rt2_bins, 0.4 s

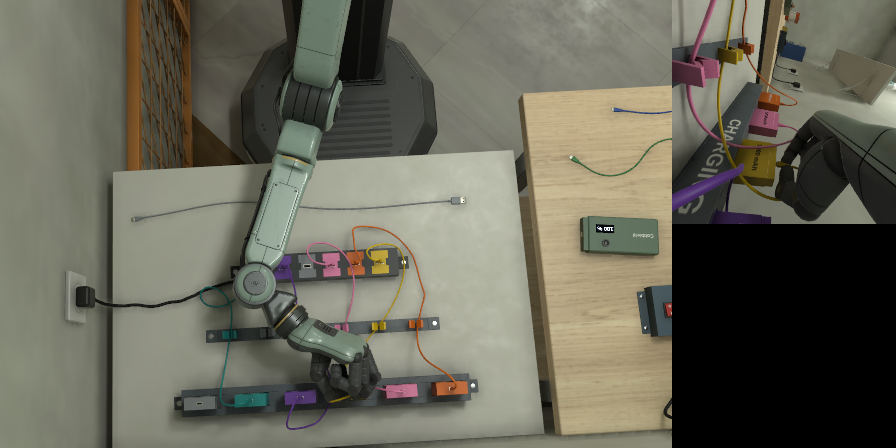R 807 -33 963, 93 13 -33, -4 96 28, 0, tips 20 49 127, 25 65 131, 8 54 76, -14 52 67. Base. Camera 756 -61 2269, -20 2 -98, 6 100 0

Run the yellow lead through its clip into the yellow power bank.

0 127 128 127 128 128 128 255 128 128 128 128 128 128 128 128 128 128 128 128 128 128 128
